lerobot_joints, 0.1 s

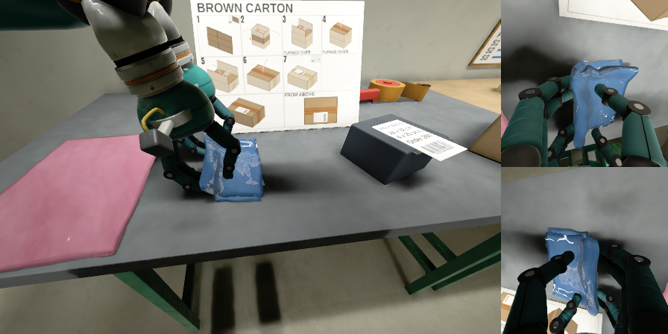R joints 95 16 -89 81 85 -88 -5, 412 25 35, 1 -26 -96, 0 96 -26, 28, tips 0 -23 145, 12 22 146, -12 22 146. L joints 74 33 -61 79 78 -78 147, 512 28 34, 0 -25 -97, 0 -97 25, 29, tips 0 24 145, 12 -22 147, -12 -22 147. Torso joints 474. Base. Head -7 40. Camera 192 -10 235, 76 -9 -65, -12 -99 0
{"right_j1.pos": 95.4, "right_j2.pos": 16.2, "right_j3.pos": -89.3, "right_j4.pos": 81.0, "right_j5.pos": 85.2, "right_j6.pos": -88.4, "right_j7.pos": -5.0, "right_grip.pos": 23, "right_thumb_x.pos": 0.0, "right_thumb_y.pos": -23.4, "right_thumb_z.pos": 145.2, "right_index_x.pos": 11.5, "right_index_y.pos": 22.4, "right_index_z.pos": 146.4, "right_middle_x.pos": -11.5, "right_middle_y.pos": 21.9, "right_middle_z.pos": 146.5, "left_j1.pos": 73.7, "left_j2.pos": 33.2, "left_j3.pos": -61.2, "left_j4.pos": 79.3, "left_j5.pos": 77.6, "left_j6.pos": -77.8, "left_j7.pos": 146.7, "left_grip.pos": 23, "left_thumb_x.pos": 0.0, "left_thumb_y.pos": 23.5, "left_thumb_z.pos": 145.3, "left_index_x.pos": 11.5, "left_index_y.pos": -22.5, "left_index_z.pos": 146.7, "left_middle_x.pos": -11.5, "left_middle_y.pos": -22.1, "left_middle_z.pos": 146.7, "t1.pos": 474.3, "forward.pos": 0.0, "left.pos": 0.0, "turn_left.pos": 0.0, "pan.pos": -7.1, "tilt.pos": 40.4}

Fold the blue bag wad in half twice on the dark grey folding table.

{"right_j1.pos": 95.6, "right_j2.pos": 16.3, "right_j3.pos": -89.1, "right_j4.pos": 81.1, "right_j5.pos": 85.3, "right_j6.pos": -88.6, "right_j7.pos": -5.0, "right_grip.pos": 24, "right_thumb_x.pos": 0.0, "right_thumb_y.pos": -25.9, "right_thumb_z.pos": 145.2, "right_index_x.pos": 11.5, "right_index_y.pos": 24.8, "right_index_z.pos": 146.3, "right_middle_x.pos": -11.5, "right_middle_y.pos": 24.3, "right_middle_z.pos": 146.5, "left_j1.pos": 73.8, "left_j2.pos": 33.2, "left_j3.pos": -61.1, "left_j4.pos": 79.5, "left_j5.pos": 77.7, "left_j6.pos": -77.9, "left_j7.pos": 146.7, "left_grip.pos": 24, "left_thumb_x.pos": 0.0, "left_thumb_y.pos": 25.4, "left_thumb_z.pos": 145.2, "left_index_x.pos": 11.5, "left_index_y.pos": -24.4, "left_index_z.pos": 146.7, "left_middle_x.pos": -11.5, "left_middle_y.pos": -24.5, "left_middle_z.pos": 146.7, "t1.pos": 474.3, "forward.pos": 0.0, "left.pos": 0.0, "turn_left.pos": 0.0, "pan.pos": -7.0, "tilt.pos": 40.3}
